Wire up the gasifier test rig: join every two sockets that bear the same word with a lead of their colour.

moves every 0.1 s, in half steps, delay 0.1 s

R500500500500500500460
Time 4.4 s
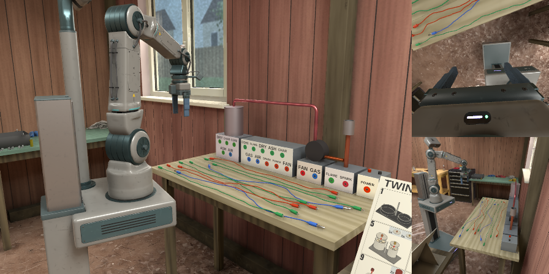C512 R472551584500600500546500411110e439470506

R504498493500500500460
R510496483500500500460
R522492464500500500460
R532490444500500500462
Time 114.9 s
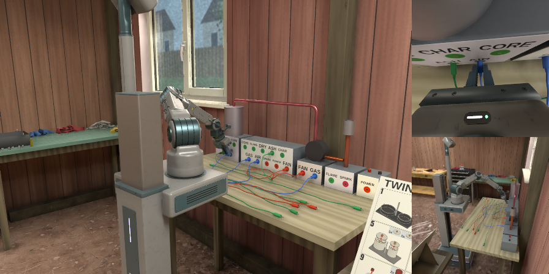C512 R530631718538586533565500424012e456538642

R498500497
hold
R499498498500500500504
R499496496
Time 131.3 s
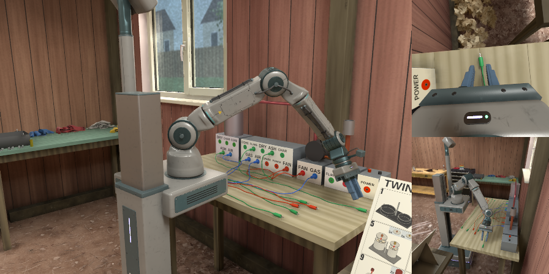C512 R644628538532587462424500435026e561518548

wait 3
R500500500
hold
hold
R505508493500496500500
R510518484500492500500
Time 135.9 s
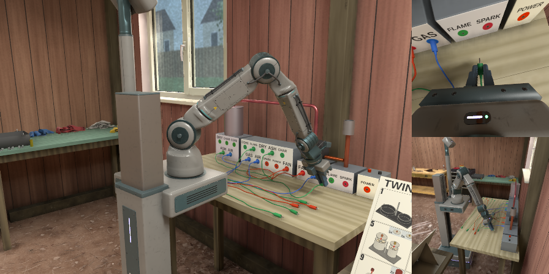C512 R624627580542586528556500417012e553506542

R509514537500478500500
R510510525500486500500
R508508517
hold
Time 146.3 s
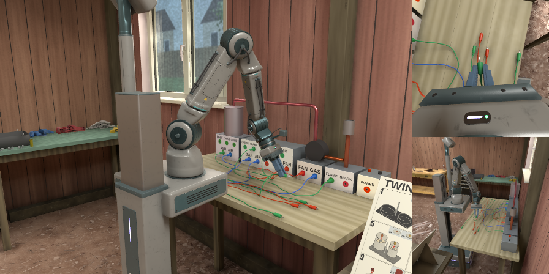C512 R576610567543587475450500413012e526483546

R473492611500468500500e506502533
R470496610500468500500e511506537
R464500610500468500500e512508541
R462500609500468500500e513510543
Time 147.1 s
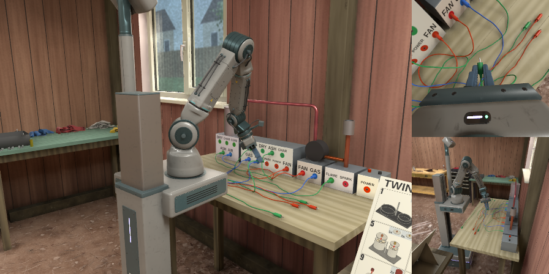C512 R559609613550586498496500400012e531486564

R453500606500466500500e514518550
R456500606501468502500e515522552
R458500608501468502500e514524553
R458502608500466500500e512528554
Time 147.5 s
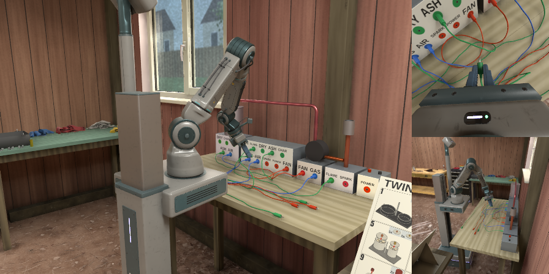C512 R549609636549587510521500402012e534491576

R458502608500466500500e511530555
R459502609500466500500e511532555
R462504609501466502500e511536555
R466506609503468500500e511538555
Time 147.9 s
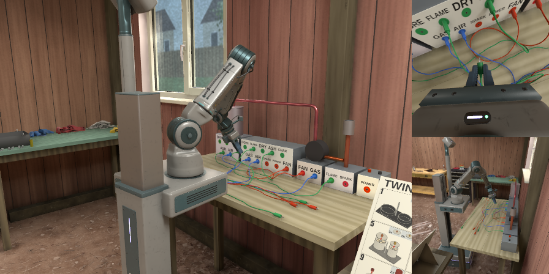C512 R540610660545587522545500411012e537498588

R479508606502468499500e511540553
R491512599500470500500e513542546
R503512582501478502500e512540534
R510510561503484500500e510532525
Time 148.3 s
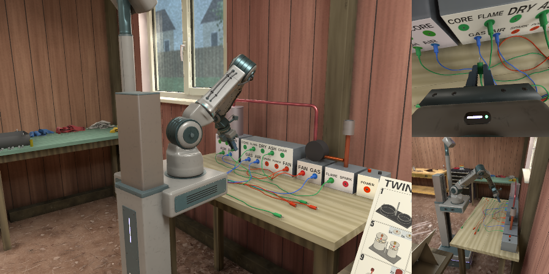C512 R537612681539587531562500422012e539507598

R511508537502490499500e508522517
R511506520
R506504508
hold
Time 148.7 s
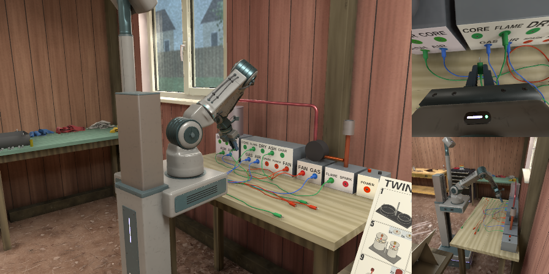C512 R539613686538586533565500424012e540510600

hold
R500498500
hold
hold
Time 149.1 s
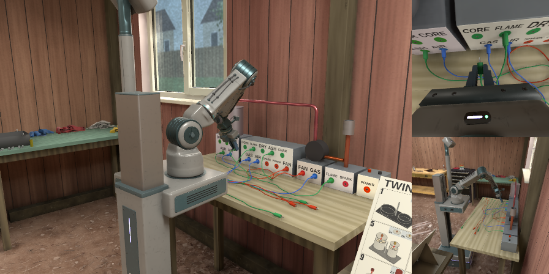C512 R539613686538586533565500424012e540510600

hold
R508500507
R518498516
R528498526
R532496531500498500500
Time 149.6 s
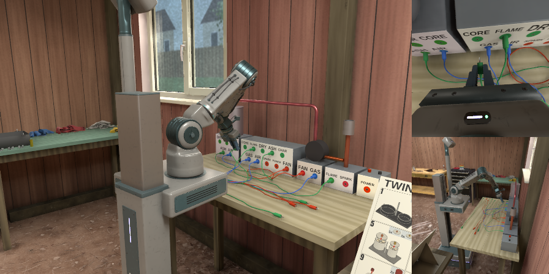C512 R541613689538586533565500424012e541512601

R528498526
R523500520
R522498518
R521498517
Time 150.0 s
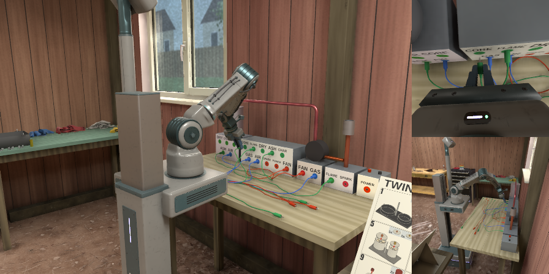C512 R547613694538586533566500425012e542515603

R517500515502500499500
R519498518503500498500
R519498518503500495500
R521498519505500493500
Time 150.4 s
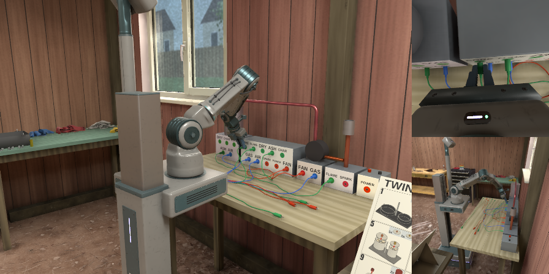C512 R551613697538586533566500425012e542517604

R522498521
R524496524508498494500
R524496524
hold
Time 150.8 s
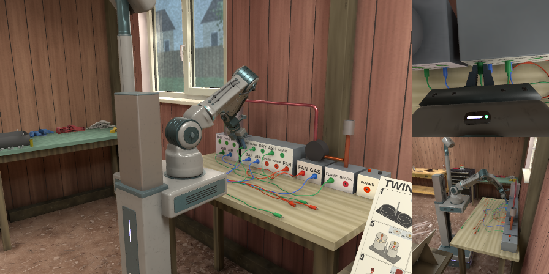C512 R551613697539586533566499425012e542517605

hold
R523498520
R522498521
hold
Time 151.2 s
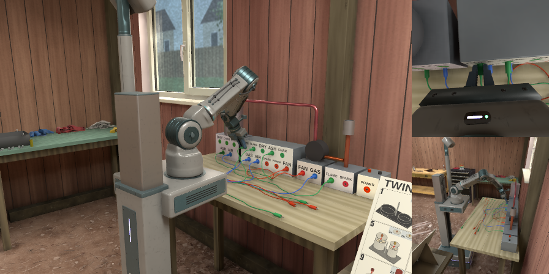C512 R551613697539586534566500425012e542517605

hold
R515498516505500496500e506506498
R510498510503500500500
R502498503501498502500
R499498498501498502500
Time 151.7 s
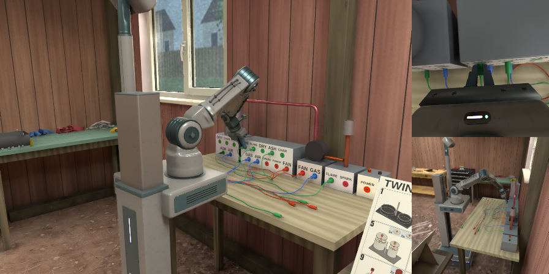C512 R551613697538586533566500424012e543517604

R498498497500500500500
hold
hold
R497498500500500500510
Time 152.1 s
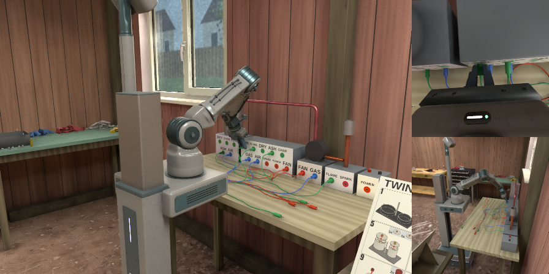C512 R551613697538586533566500425012e543517603

hold
hold
R499500498
R500500497500500500504
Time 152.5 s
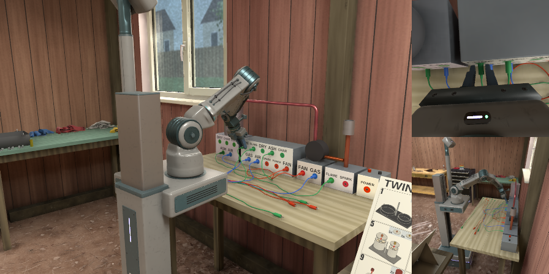C512 R550612697538586534566500425022e543517604

R496496495
R489492493
R476486486500496500500
R461482480500492500500
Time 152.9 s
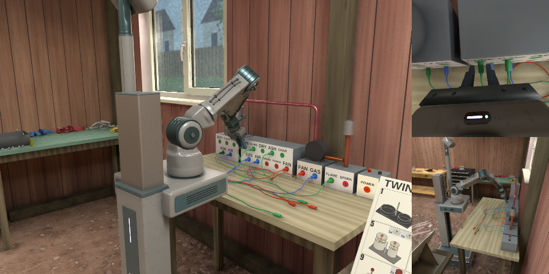C512 R549611696538586534566500425026e542514602

R446480477500484500500
R436482477498476501500
R429488477498470501500
R425494483500466500500e496484485
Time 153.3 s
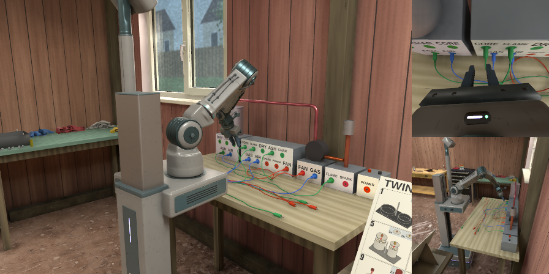C512 R537608691533586538576500435026e539507598

R423500492500464500500
R426506500500464503500
R431508509500464503500
R437508517500464500500
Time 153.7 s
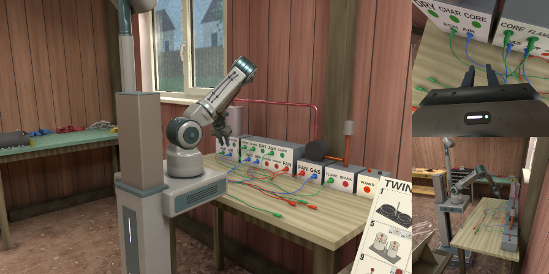C512 R520608689521586546590500457026e539507598

R444508526500464500500
R450508530500464500500e506524518
R452506530501464502500
R451508528500464503500
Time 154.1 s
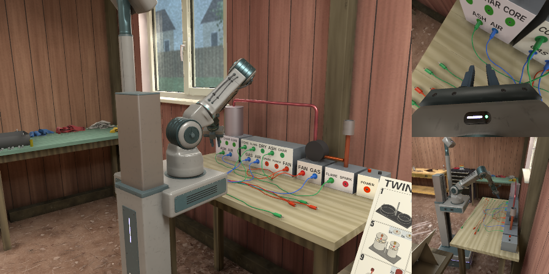C512 R509610695509586550599500483026e539511602

R447510527498464501500
R446514525500464500500
R442518523500464500500
R441524519500464500500
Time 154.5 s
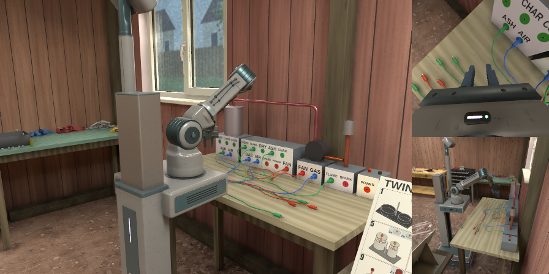C512 R497612701495587550600500510026e539517608

R438530516500466500500
R439532513500466500500
R442536513500466500500
R444538513501468502500
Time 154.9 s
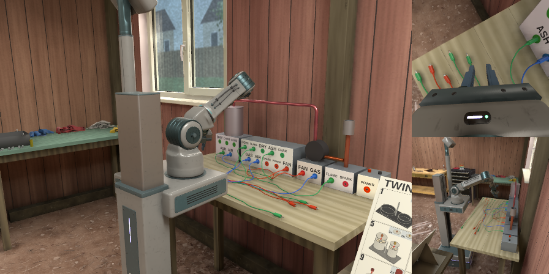C512 R484618704483587547594500535026e539526615

R453538512500474503500
R463534509500480500500
R477524506500488500500
R487514506
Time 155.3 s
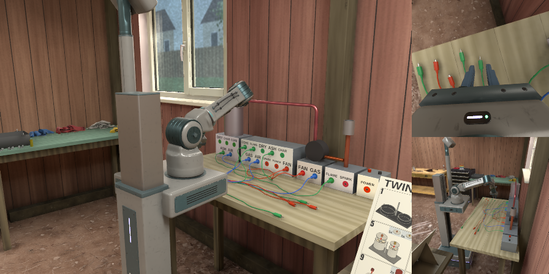C512 R475626706474587543586500551026e538534621

R495506504
hold
hold
hold
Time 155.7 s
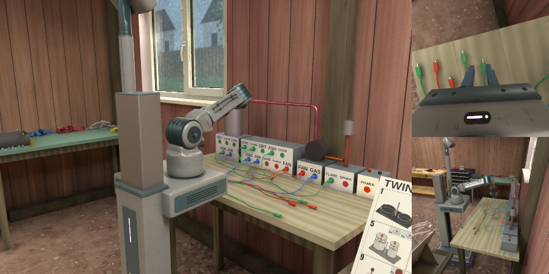C512 R474627707474587543586500552026e537535621

hold
R504510502500498500500
R507520505500496500500
R508530507
R505534506500498500500
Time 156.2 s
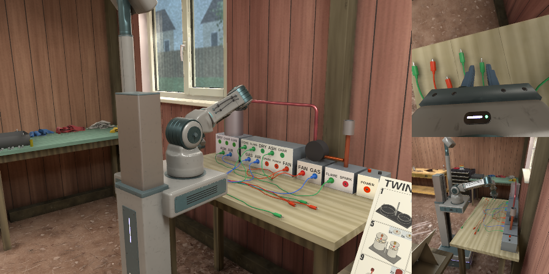C512 R475631708473587542585500553026e538538622

R502532503e502526509
R500528500e501522507
R500520500
R500514500
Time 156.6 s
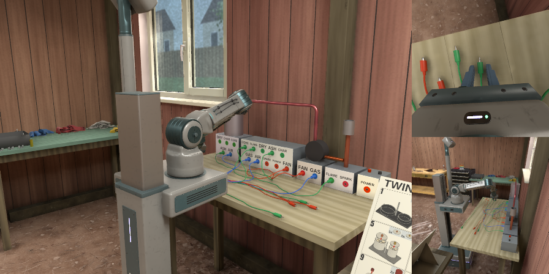C512 R475637708473587542584500554026e538543624

hold
R500508500499500498474
hold
hold
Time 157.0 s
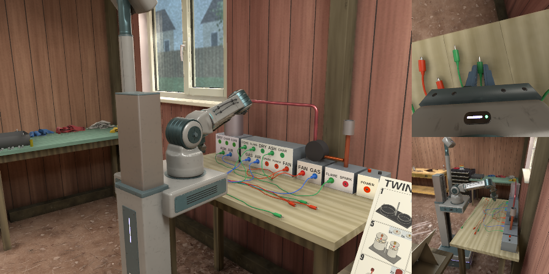C512 R475637708473587542584500554012e538542624

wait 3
R502502499500500500504
R505494496
R511480494500504500500
R514466492500510500500
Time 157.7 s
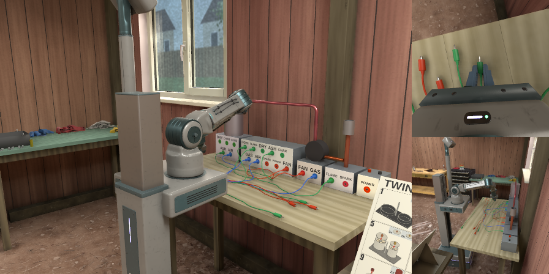C512 R476635708474587543585500553012e538541623

R521460491500520500500
R525460493500526500500
R528464493500532500500
R531468494500534500500e495458484
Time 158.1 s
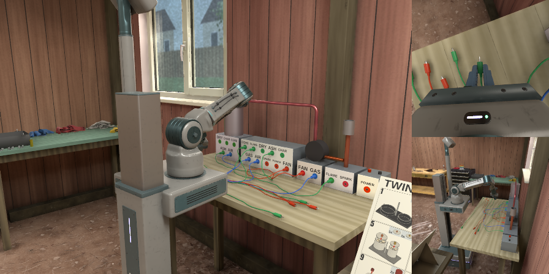C512 R481627706482586547593500537012e538531619

R533472494500536500500e496468485
R537474491500536500500e496468485
R538476490499536498500e497472487
R538478490499536498500
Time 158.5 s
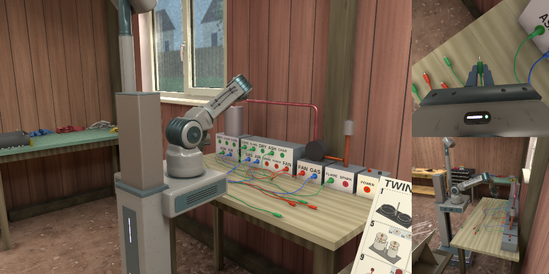C512 R489621704495587550599500511012e537524616

R539482492500536500500
R539484492502536499500
R541484491502536499500
R541484491500536500500
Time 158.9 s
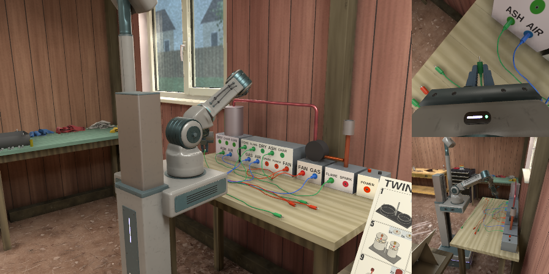C512 R497618702508586550599500484012e536519614

R542484492499536498500e498488491
R542484492499536498500
R542486492500536500500
R542488495500534500500
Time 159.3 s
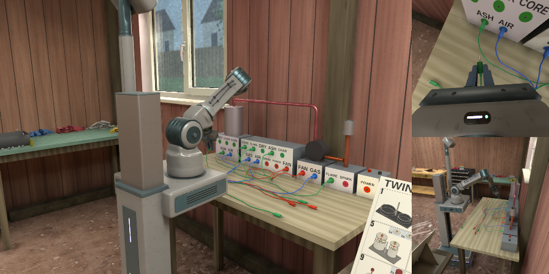C512 R506615701521586546591500458012e535517612

R542492498500534500500
R543492499499536498500
R541494501499536498500e498504507
R541496503502532499500
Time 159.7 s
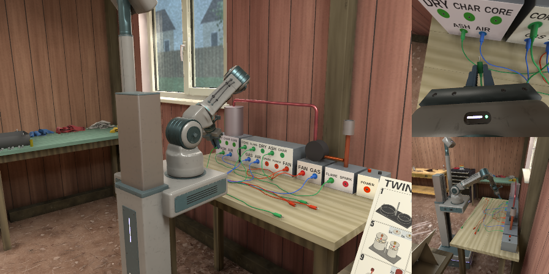C512 R515613701532587538577500436012e534516613

R539500507502526499500
R535500508500520500500
R525502509500512500500
R517504505500506500500
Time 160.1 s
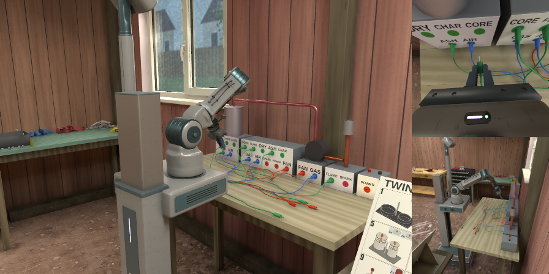C512 R523613702538587533566500425012e534518615

R508502504
hold
R500498500
hold
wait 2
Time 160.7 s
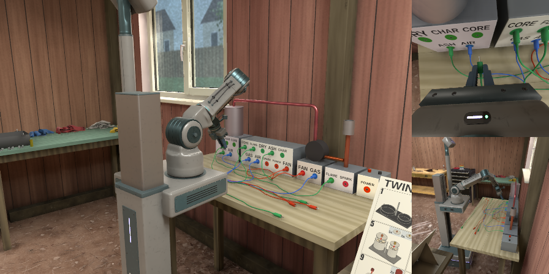C512 R524613703538586533565500424012e534518615

R509498508
R518498516
R527498525
R532496528
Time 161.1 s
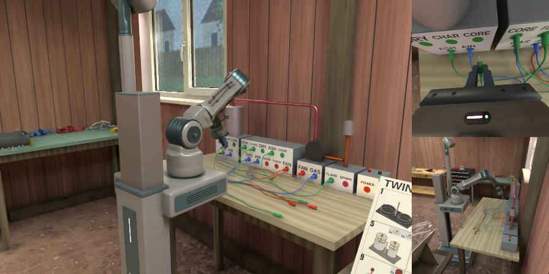C512 R527613706538586533565500424012e534520616

R531496526
R526498523
R521500519
R518500516
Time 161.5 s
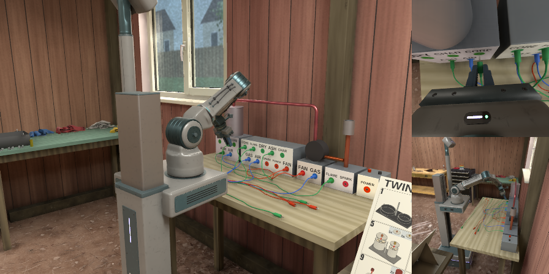C512 R533612711538587533565500424012e535523617

R518500516502498499500
R518498516503498498500
R518498516505500496500
R519496518505500493500
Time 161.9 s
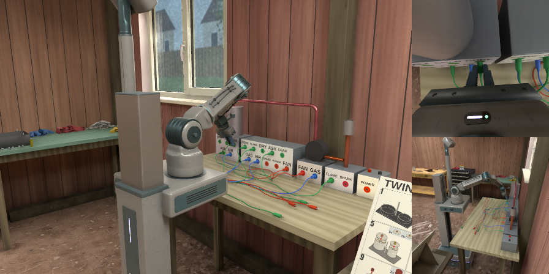C512 R536613713538586533565500424012e535525618

R522496521
R524496524508498494500
hold
R525498521
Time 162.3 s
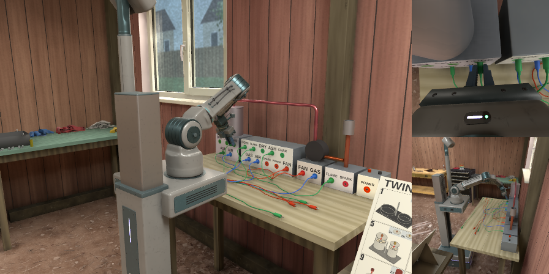C512 R536612714539586533566499425012e535525618

hold
hold
R525498521506500495500
hold
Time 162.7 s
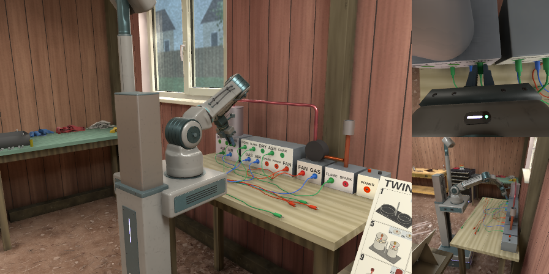C512 R536612714539586533566499425012e535525619

hold
R523498520
R522498518e506508498
R514498514506498498500
R509498508504498499500
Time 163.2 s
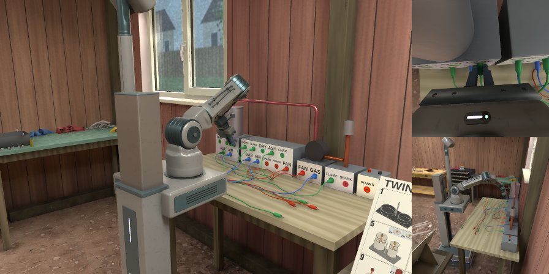C512 R536612714539586533566499424012e536526618

R502498503501500502500
R499498498498500501500
R498500497
R498500497
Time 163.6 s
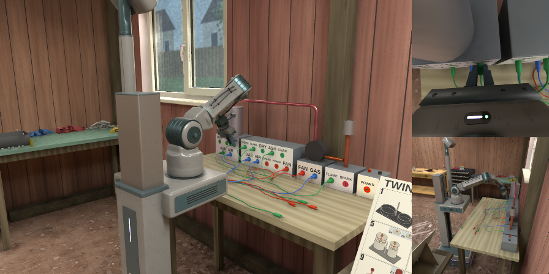C512 R536612714538586533566500425012e536525618

hold
R496500498
R496500498498500501510
hold
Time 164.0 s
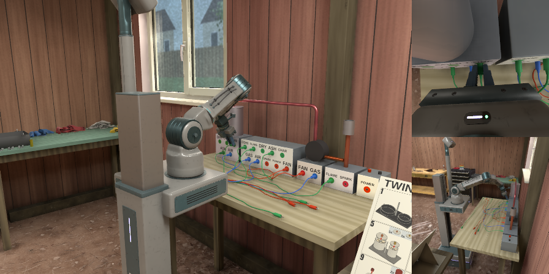C512 R536612714538586533566500425012e536525618

hold
hold
R502498499500500500504
R498496494
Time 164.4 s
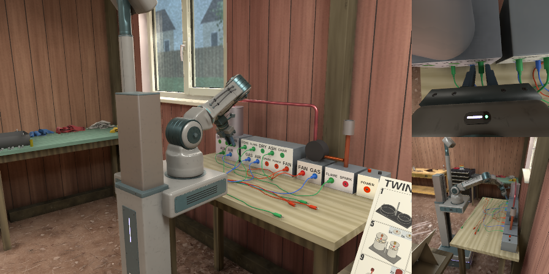C512 R535612714538587533566500425026e536525618

R490492490
R476486483500496500500
R466482476500492500500
R455480469501484502500
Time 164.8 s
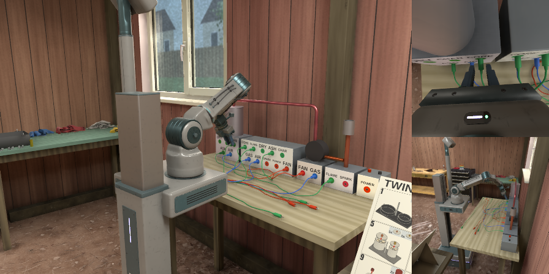C512 R532610711537586534568500426026e535521615

R446482467501476502500
R441488467500468500500
R438492470500464500500e507478477
R442498475498464501500e509486480
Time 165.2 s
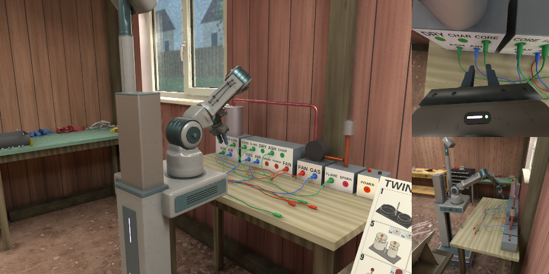C512 R520607704530586541581500441026e536514610

R443504479498464501500e509492485
R444508483500464500500
R446506487500464500500
R452506487498464501500
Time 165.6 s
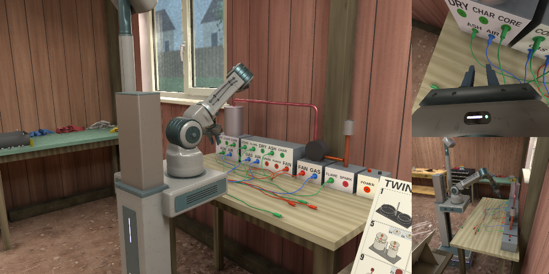C512 R508608700518586547593500464026e537513607

R453506489500462503500
R450508488501462502500
R446506487500464500500e509508498
R445506485500464500500
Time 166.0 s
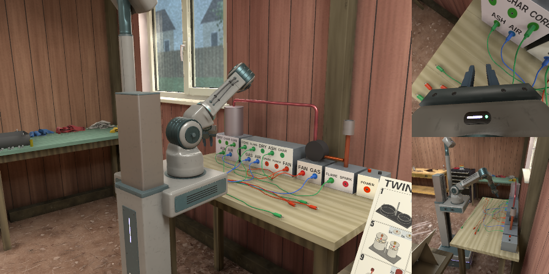C512 R497609697505586550600500491026e538514606

R442508482498464501500
R443510479498464501500
R440514479500464500500
R440520479501464502500e506520511
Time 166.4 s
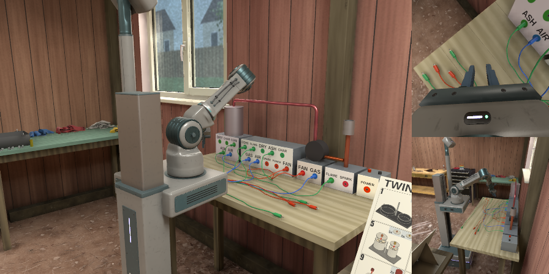C512 R485611693491587549598500518026e539515607

R440524479501462502500e506526513
R443528479498462501500e502526519
R444530481500464500500e499526521
R445534482500466500500e499530524
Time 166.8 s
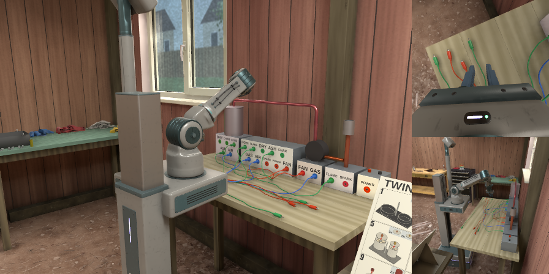C512 R472617689478587545590500545026e539521611

R448536483500466500500e495532527
R456534486498472501500e495530527
R465532492498480501500e496528524
R478524495500490500500e495522517
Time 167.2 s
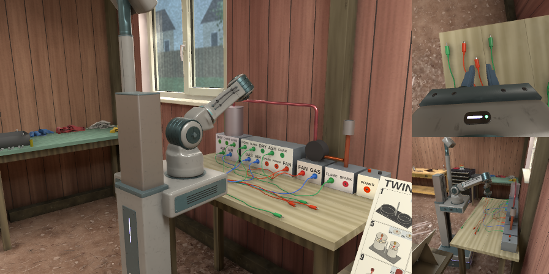C512 R462624685468587539577500563026e538527617

R488516497500496500500e496514511
R494506499500498500500
hold
hold
